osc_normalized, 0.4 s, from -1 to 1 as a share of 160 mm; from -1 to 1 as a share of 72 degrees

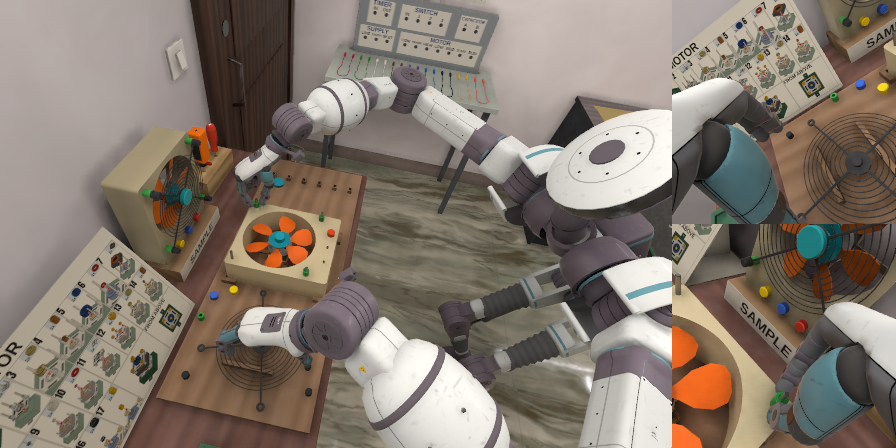R 879 -320 935, -2 12 -99, 100 8 -1, 3, tips 22 40 153, 24 72 155, 9 56 78. L 863 164 1018, 0 0 -100, -94 34 0, 119, tips 22 14 152, 30 -130 154, 6 -130 154. Base. Camera 860 443 1697, -20 -64 -74, -98 17 11

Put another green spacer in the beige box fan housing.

[0.000, 0.000, 0.000, 0.000, 0.000, 0.000, 0.89, -0.002, -0.016, 0.001, -0.006, 0.015, 0.001, 0.000, 0.000, 0.000, 0.000, 0.000, 0.000, 0.000, 0.000, 0.000, -1.00, 0.000, 0.000, 0.000, 0.000, 0.000, 0.000, 0.000, 0.000, 0.000, 0.000, 0.000, 0.000]
